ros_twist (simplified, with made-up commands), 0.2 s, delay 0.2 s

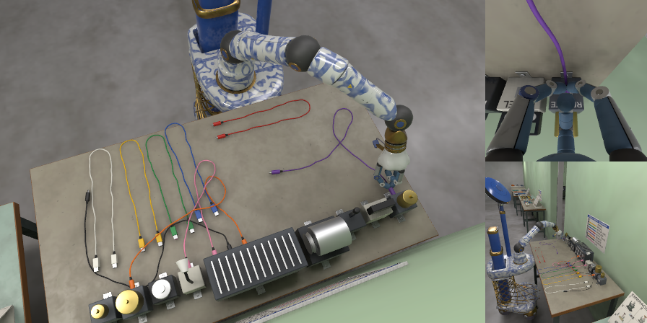R 681 314 45, 54 -1 -84, 42 87 27, 10, tips 0 -8 142, 8 5 145, 18 -11 95. Base. Camera 857 -287 1086, -37 16 -92, 34 94 2

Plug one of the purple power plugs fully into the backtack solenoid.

twist: {linear: {x: 0.000, y: 0.000, z: 0.000}, angular: {x: 0.00, y: 0.00, z: 0.00}}
gripper: {position: 0.015}
thumb: {thumb_x: 0.000, thumb_y: 0.039, thumb_z: -0.035}
index: {index_x: 0.000, index_y: 0.000, index_z: 0.000}
middle: {middle_x: 0.000, middle_y: 0.000, middle_z: 0.000}
cmd_vel: {linear: {x: 0.000, y: 0.000}, angular: {z: 0.00}}
